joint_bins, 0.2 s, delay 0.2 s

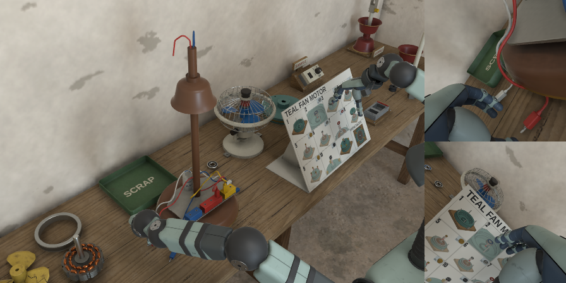R joints 170 18 31 75 59 -49 -41, 500 -241 313, 0 0 -100, 100 0 0, 81, tips 13 -10 103, 18 89 104, 3 90 105, -11 90 102. L joints 137 28 -14 64 -21 -34 -24, 631 426 56, 5 -5 -100, -99 16 -6, 39, tips 13 -14 105, 20 -65 105, 6 -65 105, -8 -34 56. Torso joints 474. Camera -163 769 1060, 63 -47 -61, -60 -80 0

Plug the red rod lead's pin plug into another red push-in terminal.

128 128 128 128 128 128 128 255 128 128 128 128 128 128 128 128 128 128 128 128 127 128 128 128 129 128 129 122 128 128 128 128 128 128 128 128 128 128 128 128 128
